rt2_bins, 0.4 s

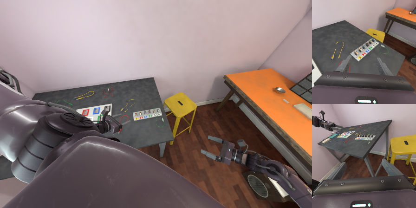R 441 -100 917, 3 92 -39, 97 -13 -22, 110. L 292 405 946, 83 -6 -55, -7 -100 1, 74. Base. Camera 117 42 1536, 52 34 -78, 55 -84 0

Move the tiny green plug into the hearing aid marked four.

0 128 128 128 128 128 128 0 178 102 122 128 145 182 209 128 128 128
